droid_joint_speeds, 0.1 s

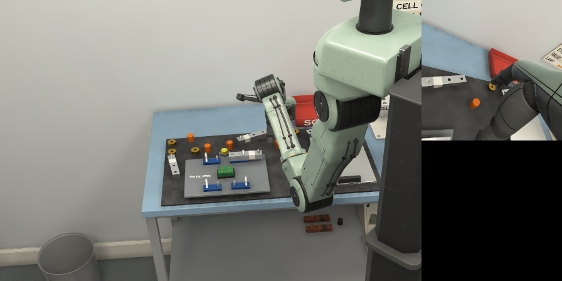R joints 28 17 108 -24 -95 35, 546 -322 109, 1 0 -100, 33 -95 0, 115, tips 19 -13 148, 31 125 149, 8 126 150, -13 48 79. Torso joints 639. Base. Camera -502 911 1222, 61 -54 -58, -70 -71 -8

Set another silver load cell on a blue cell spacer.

[0.23, 0.34, -0.54, -0.40, -0.16, 0.64, 0.00, 0.000, 0.000, 0.000, 0.000, 0.000, 0.000, 0.000, 0.000, 0.000, 0.000, 0.000, 0.000, 0.000, 0.000, 0.000, 0.00]
